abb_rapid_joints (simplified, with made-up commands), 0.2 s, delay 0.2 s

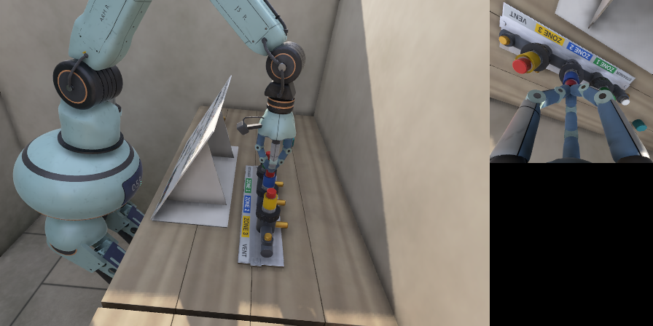R joints 13 18 104 3 48 -101, 445 -103 139, 1 0 -100, 6 100 0, 0, tips 0 -10 146, 7 2 146, -5 2 146. Torso joints 234. Base. Camera 370 -713 521, 1 85 -53, 100 4 8
MoveAbsJ [12.8,18.1,104.3,2.9,47.7,-101.4], v10, fine, tool0;
g_MoveTo 0.0;
Set_thumb [0.0,-9.5,146.5];
Set_index [7.2,2.0,145.8];
Set_middle [-4.6,2.2,145.9];
Set_torso [234.1];
Set_base [0.0,0.0,0.0];

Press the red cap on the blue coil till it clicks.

MoveAbsJ [9.6,16.3,104.5,2.2,49.7,-97.8], v150, fine, tool0;
g_MoveTo 0.2;
Set_thumb [0.0,-1.7,143.6];
Set_index [-2.3,-1.5,141.7];
Set_middle [4.4,-2.5,141.6];
